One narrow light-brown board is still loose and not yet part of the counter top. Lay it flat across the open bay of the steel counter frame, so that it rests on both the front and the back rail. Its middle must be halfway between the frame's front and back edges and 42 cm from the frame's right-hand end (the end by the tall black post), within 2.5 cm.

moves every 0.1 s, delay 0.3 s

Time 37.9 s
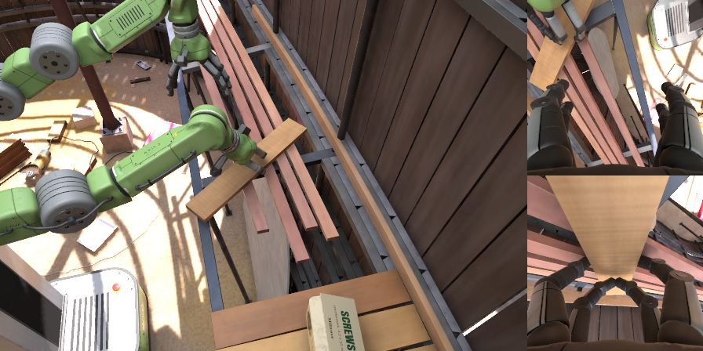C551 R493688417536584541424500565062t518460646i518539646m482505645r482495645e404648353 L458656449507599491401508511126t518574647i518426647m482426647r482574647e383619434

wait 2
R498489498
R499479495500501500500
R504471485500504500500
R507472473500506500500
R512481461500509500500
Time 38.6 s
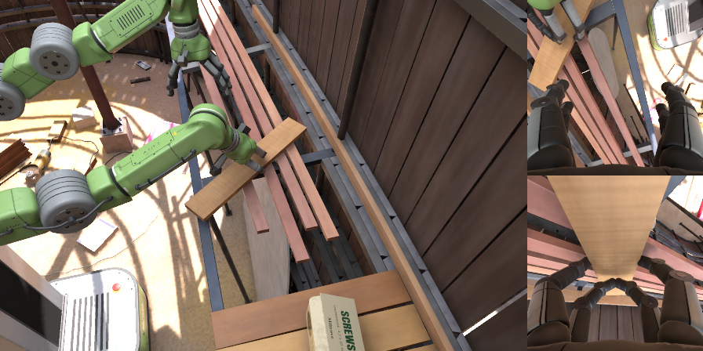C551 R494684416536584541425500566062t518460646i518539646m482505645r482495645e404647353 L458656449507599491401508511126t518574647i518426647m482426647r482574647e383619434

R515493453500511500500
R516499449500512500500
R516500449500513500500
R516500450499513500500
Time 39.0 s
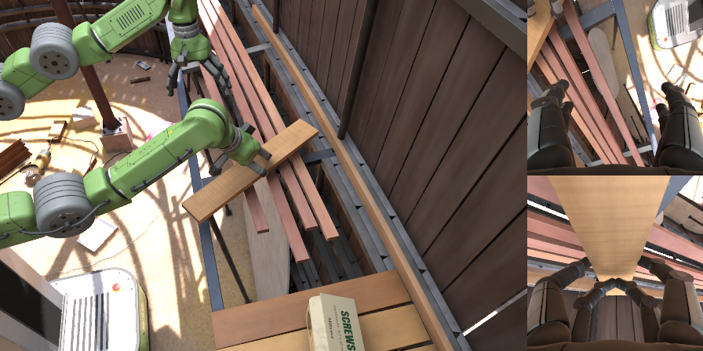C551 R498677403540584537432500573062t518460646i518539646m482505645r482495645e405646349 L458656449507599491401508511126t518574647i518426647m482426647r482574647e383619434

R516500451498513499500
R516499451496514498500
R515500452493514497500
R515500452490513495500
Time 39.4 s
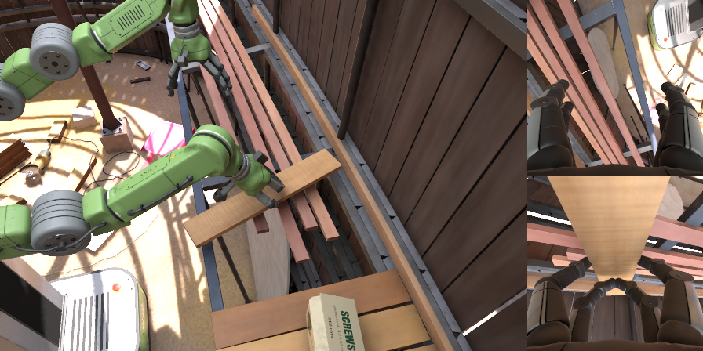C551 R506678381547584529447500585062t518460646i518539646m482505645r482495645e406648341 L458656448507599491401508511126t518574647i518426647m482426647r482574647e383619434

R515500453488512495500
R515500454488511496500
R514501457489509497500
R512502463491506497500
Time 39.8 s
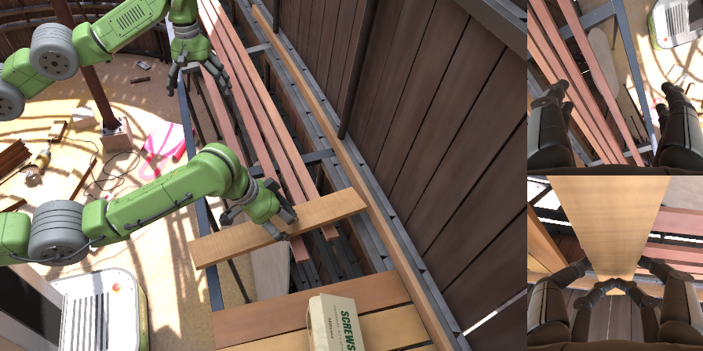C551 R514678357556583506468515593062t518460646i518539646m482505645r482495645e407649336 L458656448507599491401508511126t518574647i518426647m482426647r482574647e383619434

R510503469493504498500
R507503475496502499500
R505502481497501499500
R501501490
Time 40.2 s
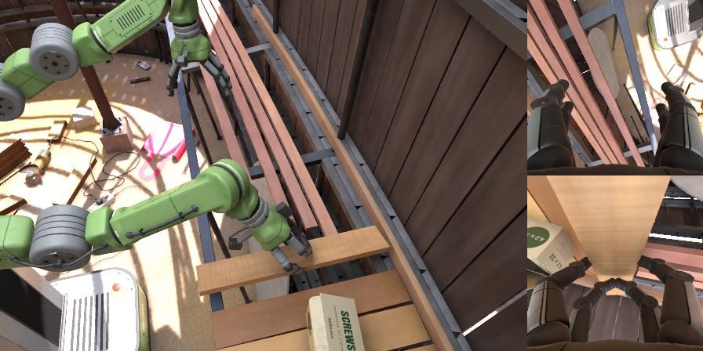C551 R520680342559581491477527593062t519461646i518539646m482505645r482495645e409649333 L458656448507599491401508511126t518574647i518426647m482426647r482574647e383619434

hold
hold
hold
hold
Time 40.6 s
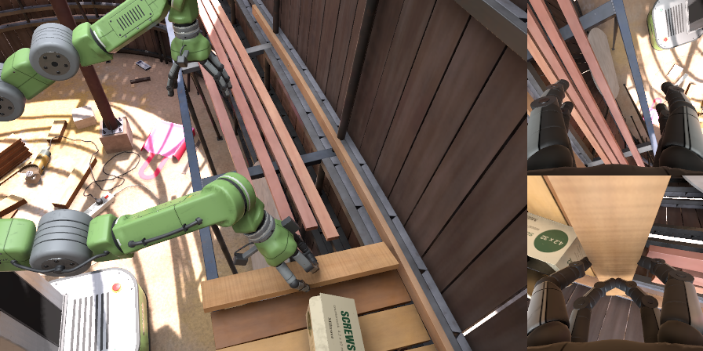C551 R522681335559580487479531593062t519461646i518539646m482505645r482495645e410649331 L458656448507599491401508511126t518574647i518426647m482426647r482574647e383619434

hold
R498498501
hold
R498498501
hold
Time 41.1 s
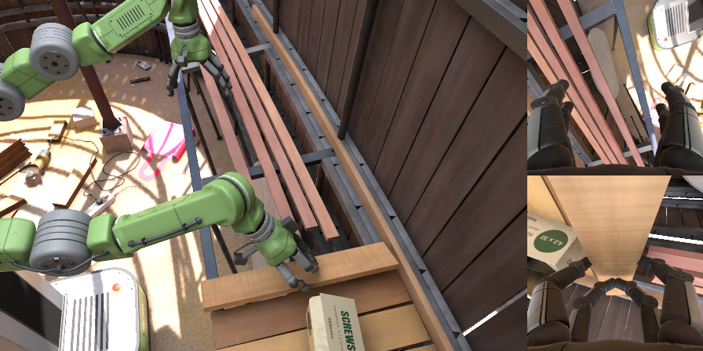C551 R522681335559580487479531593062t519461646i518539646m482505645r482495645e410649331 L458656448507599491401508511126t518574647i518426647m482426647r482574647e383619434

hold
R499503500
R500508501
R501510501
R501509501
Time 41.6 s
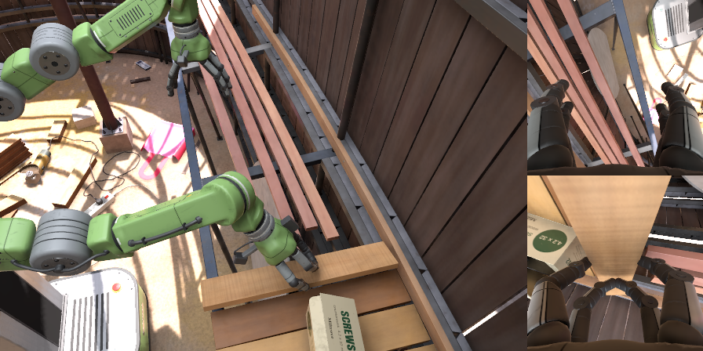C551 R522681335559580487479531593062t519461646i518539646m482505645r482495645e410649331 L458656448507599491401508511126t518574647i518426647m482426647r482574647e383619434

R499509501501500500500
R498507503502500500500
R497504507503500500500
R496502511505500501500
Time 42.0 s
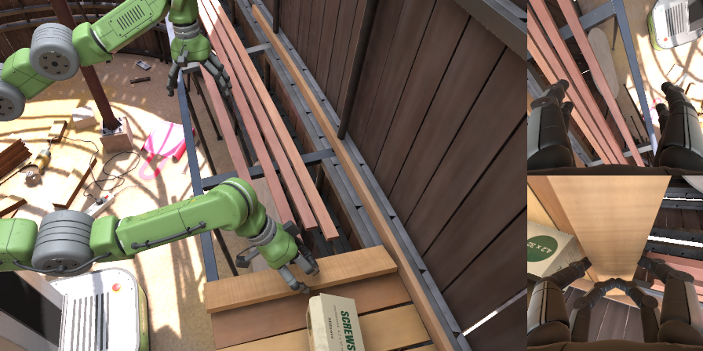C551 R523687336559580488479530593062t519461646i518539646m482505645r482495645e410651331 L458656448507599491401508511126t518574647i518426647m482426647r482574647e383619434

R495502512506500502500
R497499511506500501500
R497500507507500502500
R497501503509500502500
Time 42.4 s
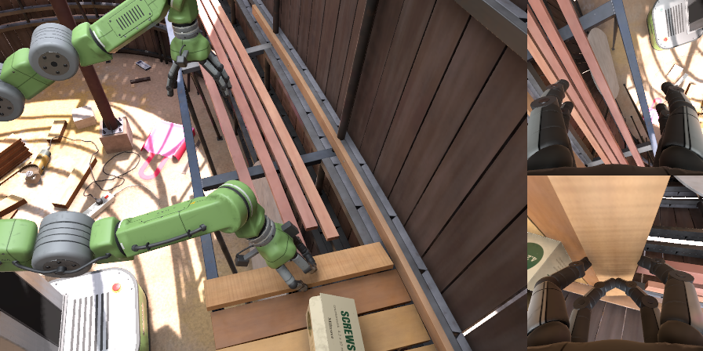C551 R522689340558581493478524595062t519460646i518539646m482505645r482495645e410651332 L458656448507599491401508511126t518574647i518426647m482426647r482574647e383619434

R498502499509500502500
R498503498509499502500
R499503497509499502500
R499503496508500502500
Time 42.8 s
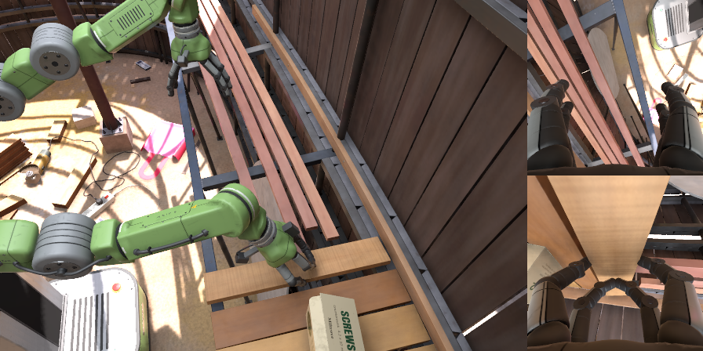C551 R522690342556583501478513597062t519460646i518539646m482505645r482495645e410651330 L458656448507599491401508511126t518574647i518426647m482426647r482574647e383619434

R499501498505500501500
hold
R498499500
hold
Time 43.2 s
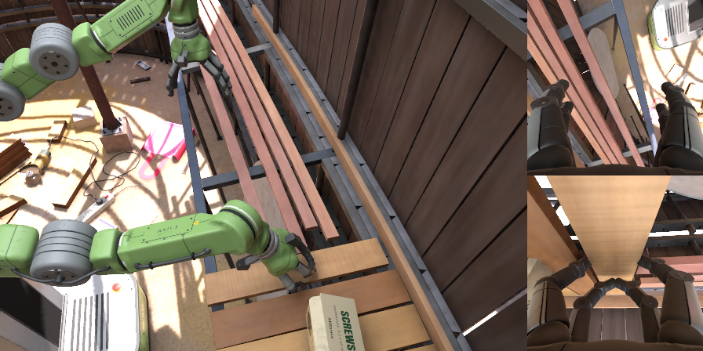C551 R522692341554584512477500597062t519460646i518539646m482505645r482495645e412651327 L458656448507599491401508511126t518574647i518426647m482426647r482574647e383619434

Rt500505500i500481497m500485492r500515492
Rt500501500i500515500m500507500r500493500
Rt500501500m500508500r500493500
Ri500515500m500509501r500492501
Ri500506500m500510502r500490502
Ri500497500m500511502r500490502
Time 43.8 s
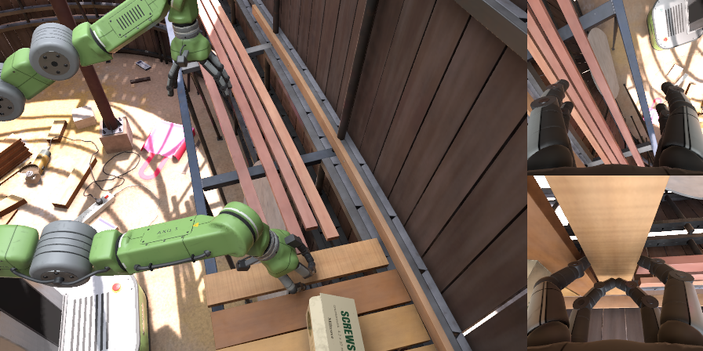C551 R522692341554583512477500597068t518459646i518543647m482507645r482493645e411651327 L458656448507599491401508511126t518574647i518426647m482426647r482574647e383619434

Ri500494500m500511501r500490501
Rm500510501r500490501
Ri500497500m500510500r500490500
Rm500510500r500490500
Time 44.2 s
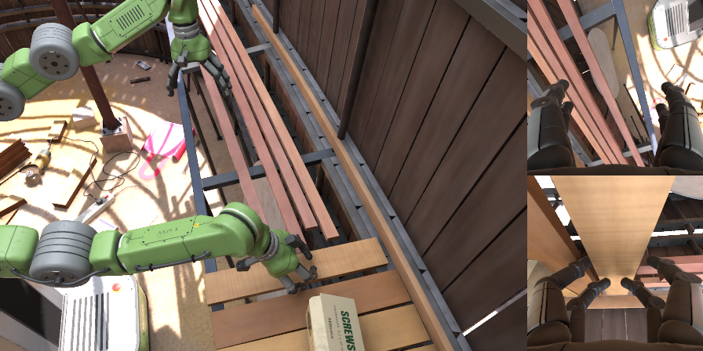C551 R522692341554584512477500597075t518460646i518551647m482519647r482482647e411651327 L458656448507599491401508511126t518574647i518426647m482426647r482574647e383619434

Rm500510500r500490500
Rm500511500r500490500
Rm500508499r500490499
R498497500t500498500i500494500
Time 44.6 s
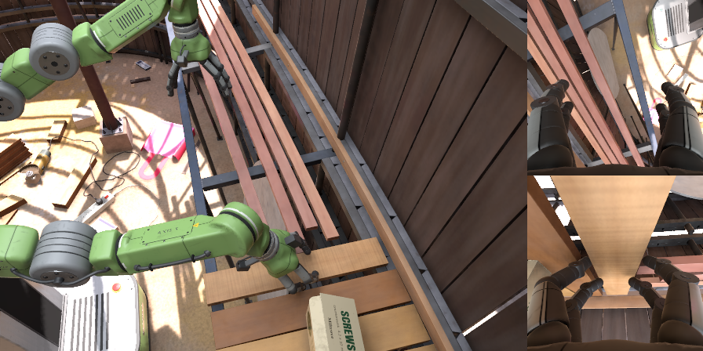C551 R522692341554584512477500597071t518460646i518547646m482530647r482472647e411651327 L458656448507599491401508511126t518574647i518426647m482426647r482574647e383619434

R497487500t500492500i500499500m500508499r500490499
R495475500t500486500i500507500m500513500r500487500
R490465501t500484500i500514500m500516500r500484500
R484462501501500499500m500512500
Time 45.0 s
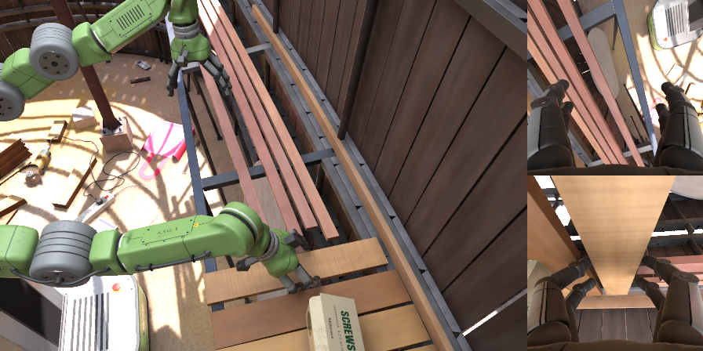C551 R522692341554584512477500597070t518460646i518546646m482540647r482460647e411651327 L458656448507599491401508511126t518574647i518426647m482426647r482574647e383619434

R480466501t500495500
R477472501500500499500t500499500i500502500
R478479501500500499500
R481485500
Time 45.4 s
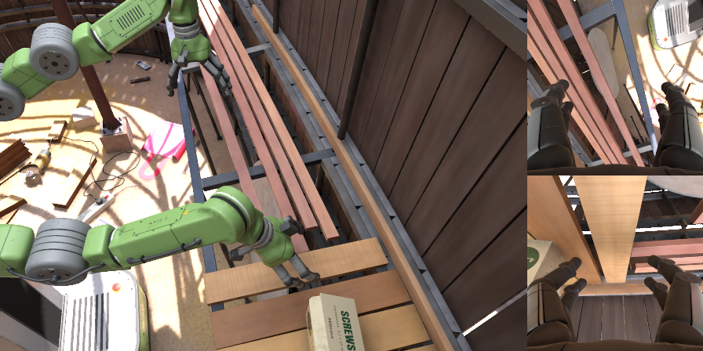C551 R518679341554583513477500597097t518443647i518556647m482555647r482445647e410649327 L458656448507599491401508511126t518574647i518426647m482426647r482574647e383619434

R489491500
hold
R499500500
hold
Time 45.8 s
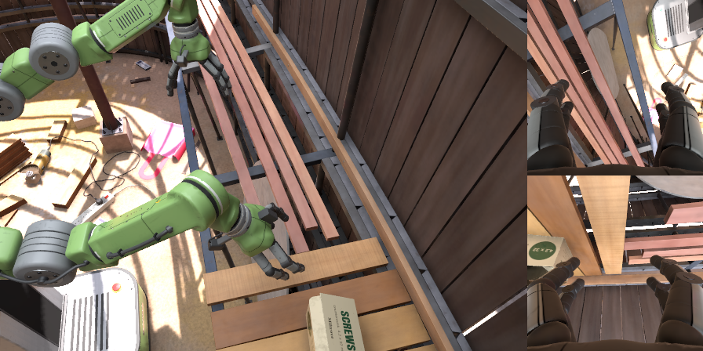C551 R509669341556582513477500597100t519442647i518558647m482558647r482443647e404651327 L458656448507599491401508511126t518574647i518426647m482426647r482574647e383619434

hold
hold
hold
hold
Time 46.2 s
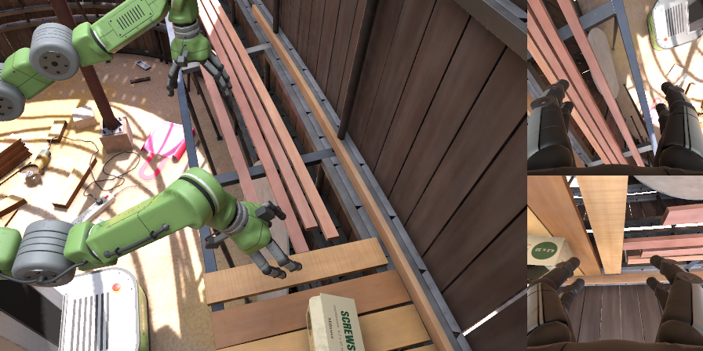C551 R509669342556582513477500597100t519442647i518558647m482558647r482443647e404651327 L458656448507599491401508511126t518574647i518426647m482426647r482574647e383619434

hold
hold
hold
hold
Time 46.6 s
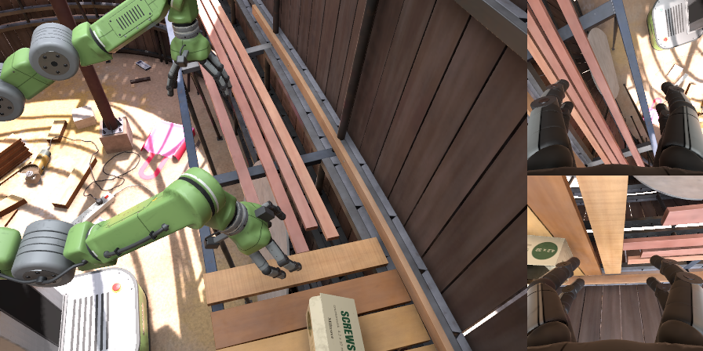C551 R509669341556582513477500597100t519442647i518558647m482558647r482443647e404651327 L458656448507599491401508511126t518574647i518426647m482426647r482574647e383619434

hold
hold
hold
hold
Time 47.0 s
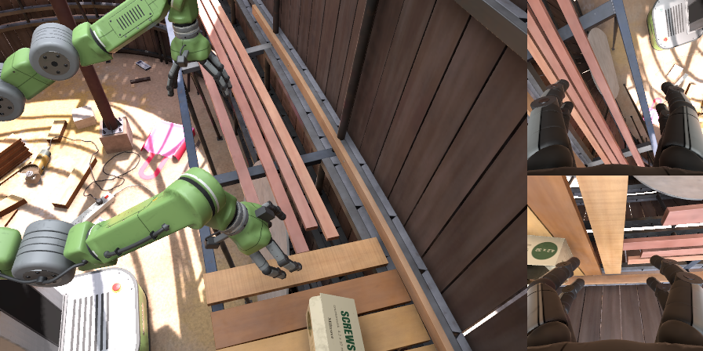C551 R509669341555582513477500597100t519442647i518558647m482558647r482443647e404651327 L458656448507599491401508511126t518574647i518426647m482426647r482574647e383619434

done
